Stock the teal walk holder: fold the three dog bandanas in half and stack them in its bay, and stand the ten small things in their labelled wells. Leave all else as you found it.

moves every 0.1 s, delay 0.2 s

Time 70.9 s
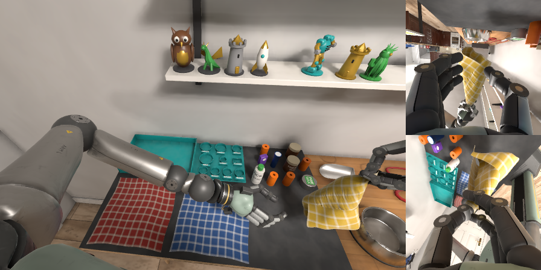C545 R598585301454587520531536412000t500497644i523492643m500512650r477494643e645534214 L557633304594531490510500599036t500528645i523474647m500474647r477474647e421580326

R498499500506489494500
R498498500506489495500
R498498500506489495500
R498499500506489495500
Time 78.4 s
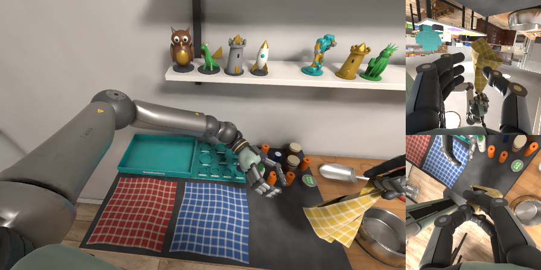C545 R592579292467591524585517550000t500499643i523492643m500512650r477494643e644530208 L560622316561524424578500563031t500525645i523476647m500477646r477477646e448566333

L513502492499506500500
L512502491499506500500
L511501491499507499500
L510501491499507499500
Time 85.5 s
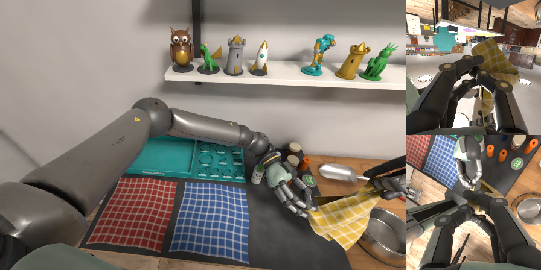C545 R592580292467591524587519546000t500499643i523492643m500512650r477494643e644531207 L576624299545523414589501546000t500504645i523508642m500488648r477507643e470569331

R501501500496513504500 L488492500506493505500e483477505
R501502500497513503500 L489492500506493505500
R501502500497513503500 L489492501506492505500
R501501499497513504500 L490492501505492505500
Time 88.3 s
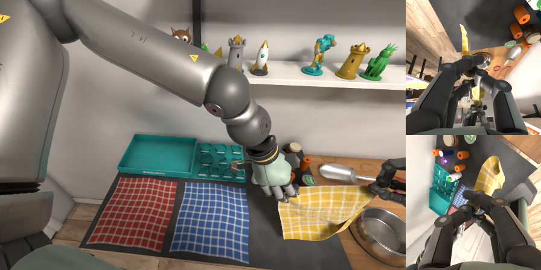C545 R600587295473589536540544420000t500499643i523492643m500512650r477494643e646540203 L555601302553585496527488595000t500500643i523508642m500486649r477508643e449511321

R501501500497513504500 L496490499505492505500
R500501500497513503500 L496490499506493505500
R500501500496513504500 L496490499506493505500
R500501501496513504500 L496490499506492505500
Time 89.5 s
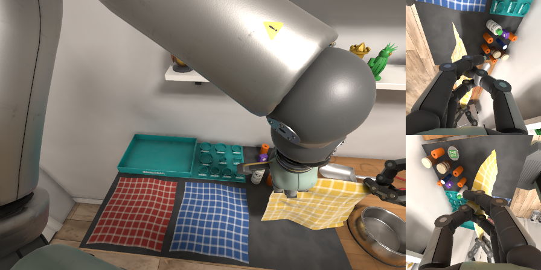C545 R602590297479591536485534407000t500500643i523492643m500512650r477494643e646538205 L552590302530591530502468595000t500500643i523508642m500486650r477508643e468491301

hold
hold
L499499499
hold
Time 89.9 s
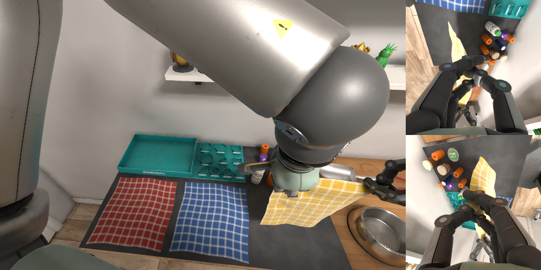C545 R602590297480591536482533407000t500500643i523492643m500512650r477494643e646538205 L552590302528591531501467595000t500500643i523508642m500486650r477508643e468491300

hold
hold
hold
hold
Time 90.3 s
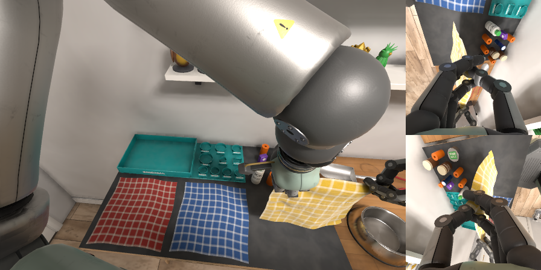C545 R602590297480591536482533407000t500500643i523492643m500512650r477494643e646538205 L552590302528591531501467595000t500500643i523508642m500486650r477508643e468491300

hold
hold
hold
hold
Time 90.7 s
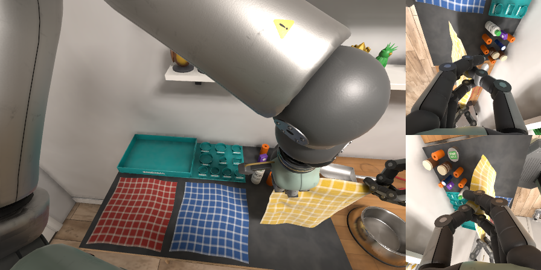C545 R602590297480591536482533407000t500500643i523492643m500512650r477494643e646538205 L552590302528591531501467595000t500500643i523508642m500486650r477508643e468491300

hold
hold
hold
hold
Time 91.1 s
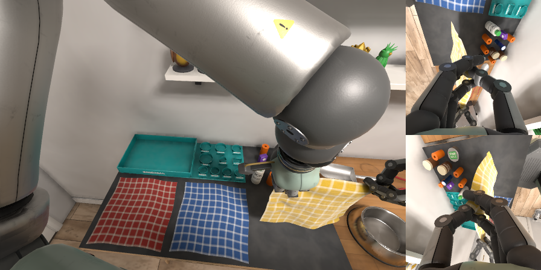C545 R602590297480591536482533407000t500500643i523492643m500512650r477494643e646538205 L552590302528591531501467595000t500500643i523508642m500486650r477508643e468491300

hold
hold
hold
hold
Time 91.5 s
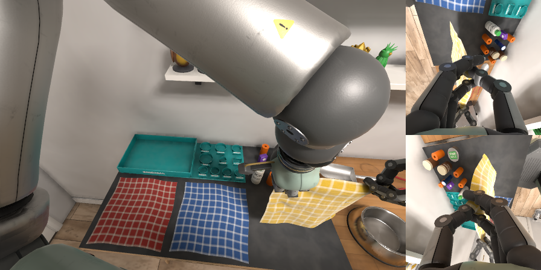C545 R602590297480591536482533407000t500500643i523492643m500512650r477494643e646538205 L552590302528591531501467595000t500500643i523508642m500486650r477508643e468491300

hold
hold
hold
hold
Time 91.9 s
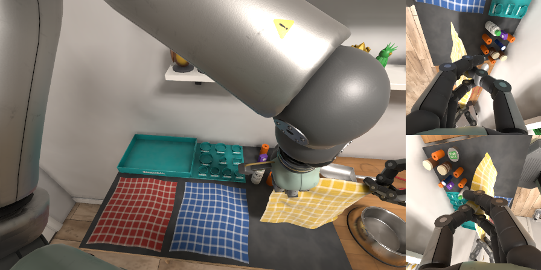C545 R602590297480591536482533407000t500500643i523492643m500512650r477494643e646538205 L552590302528591531501467595000t500500643i523508642m500486650r477508643e468491300

hold
hold
hold
hold
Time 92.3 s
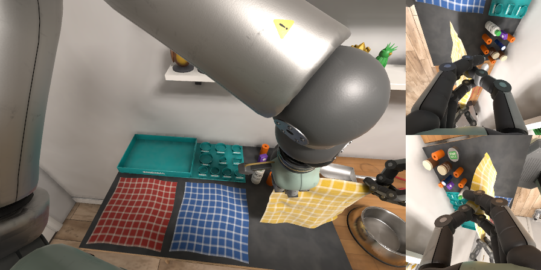C545 R602590297480591536482533407000t500500643i523492643m500512650r477494643e646538205 L552590302528591531501467595000t500500643i523508642m500486650r477508643e468491300

hold
hold
B500507506
B500521519
B500536533
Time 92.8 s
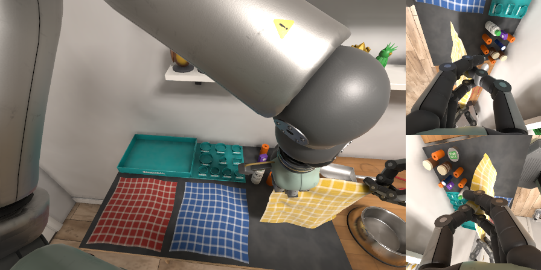C545 R602590297480591536482533407000t500500643i523492643m500512650r477494643e646538205 L552590302528591531501467595000t500500643i523508642m500486650r477508643e468491300

B500547543
B500553548
B499549544
B499541537
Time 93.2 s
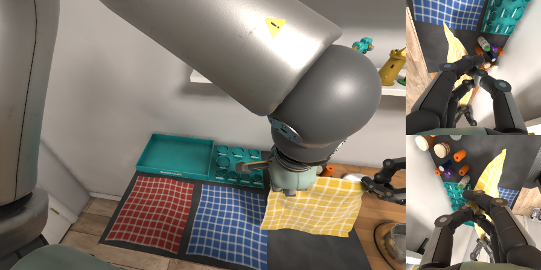C544 R600590297479591537482533407000t500500643i523492643m500512650r477494643e643538207 L550590303528591531501467594000t500500643i523508642m500486650r477508643e464491301

L507499493501500501500 B500525524
B500509510
hold
hold
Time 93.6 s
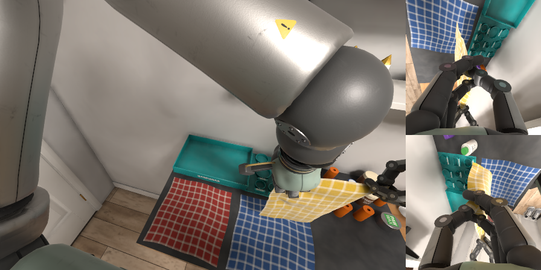C545 R603589296481591536482533407000t500500643i523492643m500512650r477494643e649539203 L553589301529591531501468595000t500499643i523508642m500486650r477508643e472490298

hold
hold
hold
hold
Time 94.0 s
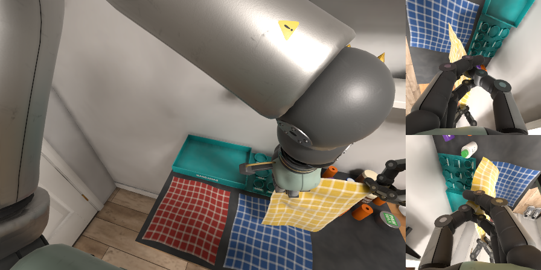C545 R602590297479591537482533407000t500500643i523492643m500512650r477494643e644539205 L552590302527591531501467594000t500499643i523508642m500486650r477508643e467491300

L500499498
hold
R501500499
R498499499
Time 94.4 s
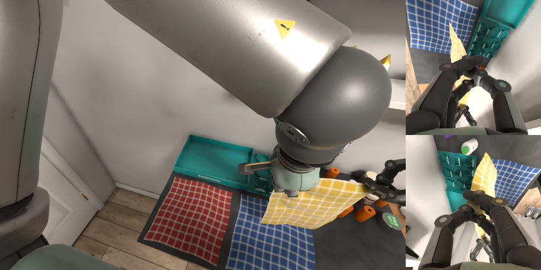C545 R602589296480591536482533407000t500500643i523492643m500512650r477494643e647538205 L552590302528591531501467594000t500499643i523508642m500486650r477508643e469491300

hold
hold
hold
hold
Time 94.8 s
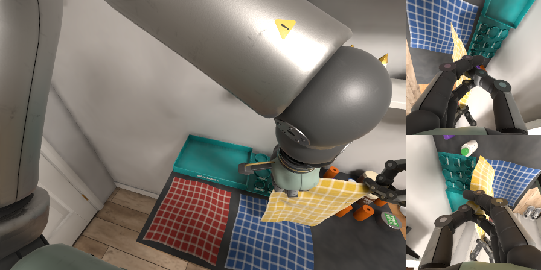C545 R602590297480591536482533407000t500500643i523492643m500512650r477494643e646538205 L552590302528591531501467594000t500499643i523508642m500486650r477508643e468491300

hold
hold
hold
hold
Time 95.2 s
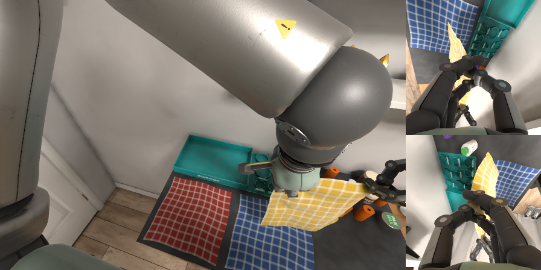C545 R602590296480591536482533407000t500500643i523492643m500512650r477494643e646539205 L552590302528591531501467594000t500499643i523508642m500486650r477508643e468491300

hold
hold
hold
hold
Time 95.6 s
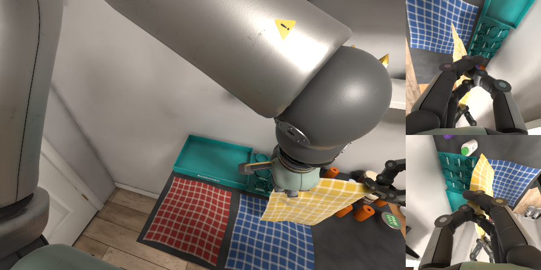C545 R602590296480591536482533407000t500500643i523492643m500512650r477494643e646538205 L552590302528591531501467594000t500499643i523508642m500486650r477508643e468491300

hold
hold
hold
hold
